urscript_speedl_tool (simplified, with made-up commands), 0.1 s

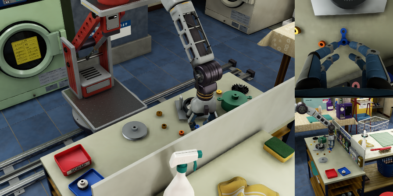R 212 865 934, 0 100 0, 100 0 7, 27, tips 18 -21 147, 18 22 147, -18 21 147, -18 -21 147. Base. Camera 911, 0 61 79, 100 0 0

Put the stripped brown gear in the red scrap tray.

speedl(in_tool([0.065, -0.019, -0.219, 0.00, -0.01, 1.05]), a=5)
rq_move(221)
set_thumb([0.000, 0.000, 0.000])
set_index([0.000, 0.000, 0.000])
set_middle([0.000, 0.000, 0.000])
set_ring([0.000, 0.000, 0.000])
set_base([0.000, 0.000, 0.00])
